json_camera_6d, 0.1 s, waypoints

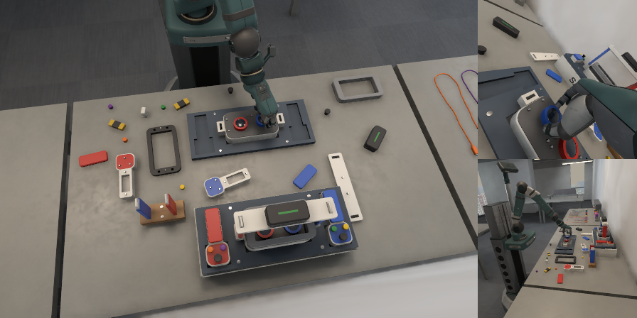R 73 -120 869, -4 41 91, 47 81 -34, 23, tips 15 19 124, 15 70 125, 7 44 63. Base. Camera 826, 3 -39 -92
{"arm": {"position": [0.073, -0.120, 0.869], "rotation": [0.881, -0.418, 0.224, 0.472, 0.812, -0.343], "gripper": 0.023, "thumb": [0.015, 0.019, 0.124], "index": [0.015, 0.070, 0.125], "middle": [0.007, 0.044, 0.063]}, "base": [0.000, 0.000, 0.000]}

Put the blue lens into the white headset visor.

{"arm": {"position": [0.073, -0.118, 0.873], "rotation": [0.882, -0.414, 0.227, 0.470, 0.813, -0.343], "gripper": 0.008, "thumb": [0.016, 0.030, 0.122], "index": [0.016, 0.061, 0.123], "middle": [0.007, 0.044, 0.063]}, "base": [0.000, 0.000, 0.000]}
